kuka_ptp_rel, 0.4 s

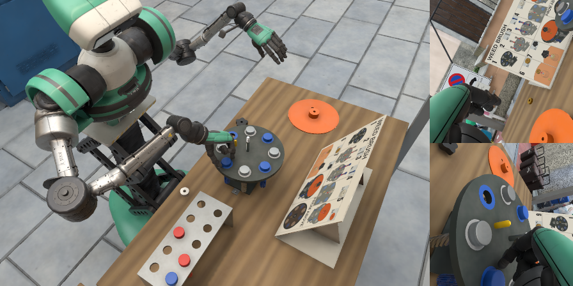R joints 79 42 -78 121 51 -61 3, 477 -10 163, 41 -14 -90, 32 95 0, 24, tips 15 19 124, 15 74 126, 7 43 69, -10 41 60, -22 40 54. L joints -7 39 51 127 72 -77 -39, 419 450 253, 47 17 -87, -80 51 -33, 96, tips 15 12 123, 21 -106 124, 4 -106 125, -13 -107 122, -28 -104 102. Torso joints 244. Base. Camera 805 -538 966, -37 54 -76, 86 51 -5

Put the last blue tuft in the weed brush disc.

R: PTP_REL {A1 1.39, A2 0.02, A3 -0.03, A4 0.12, A5 1.27, A6 -0.39, A7 0.09}
R: GRIP(24.6)
R: SET_middle({middle_x -1.0, middle_y 0.3, middle_z 3.5})
R: SET_ring({ring_x 0.1, ring_y 0.2, ring_z 1.2})
R: SET_little({little_x -0.9, little_y 0.8, little_z 0.0})
